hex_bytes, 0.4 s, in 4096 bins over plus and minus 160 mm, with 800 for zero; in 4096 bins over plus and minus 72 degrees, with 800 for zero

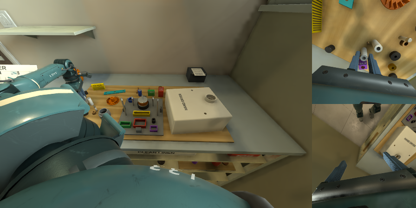R 347 51 92, 0 100 0, -74 0 67, 110. L -466 425 519, -1 100 0, 32 0 -95, 25. Base. Head 42 43. Camera 485, 0 68 73, 100 0 0

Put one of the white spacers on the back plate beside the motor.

800800800800800800000802800809800800800E48800800800800800
